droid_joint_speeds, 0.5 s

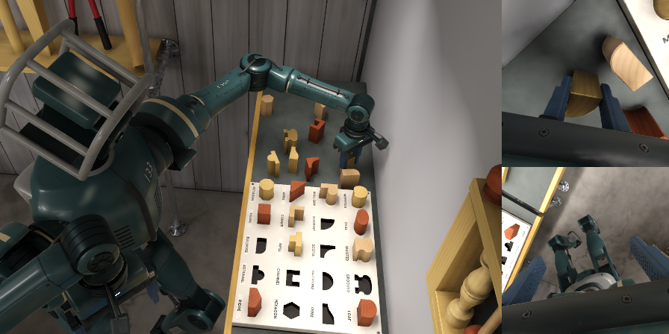R joints 149 53 -103 114 -43 107 -95, 290 -218 367, 0 0 -100, -35 -94 0, 110. L joints 71 84 -77 78 89 -84 -31, 397 583 49, 0 0 -100, -43 -90 0, 35. Torso joints 347. Base. Camera 649 -426 1124, -34 58 -74, 86 51 1

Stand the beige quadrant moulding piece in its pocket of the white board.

[0.00, 0.00, 0.00, 0.00, 0.00, 0.00, 0.00, 0.00, 0.08, 0.01, 0.08, 0.02, -0.02, -0.16, 0.21, 0.80, 0.000, 0.000, 0.000, 0.000]
